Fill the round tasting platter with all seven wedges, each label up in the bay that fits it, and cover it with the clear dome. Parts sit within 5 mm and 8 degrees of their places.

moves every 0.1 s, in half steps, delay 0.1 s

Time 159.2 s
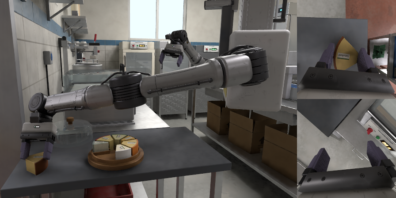C511 R527512568467582454410488543094e594523629 L410581417504582443400500493057e483526418

hold
L500500500500500500497
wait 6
L504488501500506500500
L508472502500512500500
L516448501500524500500
L524432503500534500500
L534428506500546500500
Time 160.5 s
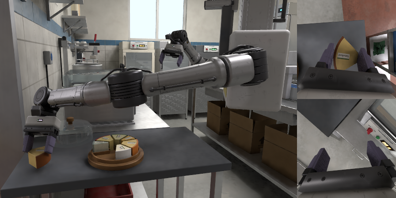C511 R527512568467582453410488543094e594523629 L412574418497582443400500505057e484523409

L545438509500560500500
L553454512500570500500
L559474513501574498500e541474404
L560492516501578498500e542480414
L559498518501580498500
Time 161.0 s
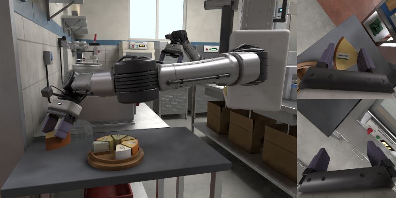C511 R527512568467582453410488543094e594523629 L425562421466582454419500559057e492514382

L562502516500578500500
L562498516500578500500
L563500519500578500500
L563500521500580500500
L565500519501580498500e560490439
